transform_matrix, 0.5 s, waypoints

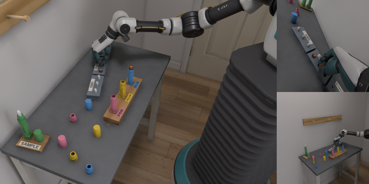R 535 -519 44, 0 -1 -100, 100 0 0, 2, tips 14 37 125, 25 53 126, 6 55 125, -10 40 64, -21 39 58. Base. Camera 817 430 833, -32 -63 -71, -91 41 5
matrix: -0.004 1.000 -0.001 0.535 1.000 0.004 -0.006 -0.519 -0.006 -0.001 -1.000 0.044; gripper: 0.002; thumb: 0.014 0.037 0.125; index: 0.025 0.053 0.126; middle: 0.006 0.055 0.125; ring: -0.010 0.040 0.064; little: -0.021 0.039 0.058
base: 0.000 0.000 0.000

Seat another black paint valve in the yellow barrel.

matrix: -0.003 1.000 -0.003 0.533 1.000 0.003 -0.004 -0.479 -0.004 -0.003 -1.000 0.096; gripper: 0.000; thumb: 0.016 0.043 0.123; index: 0.023 0.049 0.125; middle: 0.006 0.053 0.124; ring: -0.010 0.040 0.061; little: -0.021 0.040 0.055
